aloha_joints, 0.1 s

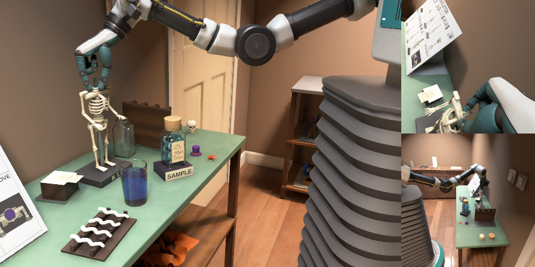R joints 59 -2 58 15 -79 -14, 703 -158 243, -1 10 -99, 94 33 3, 4, tips 15 33 125, 16 58 126, 7 45 63, -10 43 56, -22 42 51. Torso joints 359. Base. Camera 483 681 427, -5 -94 -34, -100 4 2
[1.036, -0.032, 1.006, 0.259, -1.387, -0.252, 0.04, 0.015, 0.033, 0.125, 0.016, 0.058, 0.126, 0.007, 0.045, 0.063, -0.010, 0.043, 0.056, -0.022, 0.042, 0.051, 0.359, 0.000, 0.000, 0.000]

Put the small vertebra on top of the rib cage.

[1.035, -0.031, 1.002, 0.259, -1.383, -0.253, 0.00, 0.016, 0.041, 0.123, 0.017, 0.051, 0.124, 0.006, 0.045, 0.063, -0.010, 0.043, 0.056, -0.021, 0.042, 0.051, 0.359, 0.000, 0.000, 0.000]
